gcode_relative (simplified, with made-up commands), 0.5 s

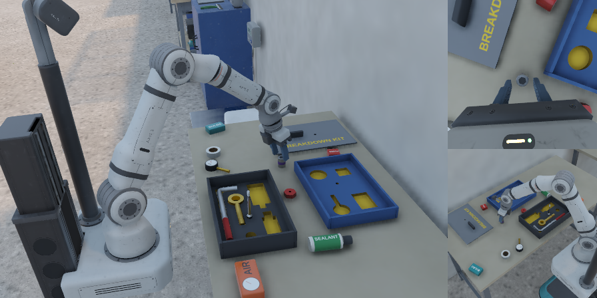R 583 249 54, 23 11 -97, 44 -90 0, 46. Base. Camera 255 -990 813, 9 86 -49, 99 -14 -7

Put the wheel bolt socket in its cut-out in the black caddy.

G91 G1 X2.8 Y1.4 Z-11.0
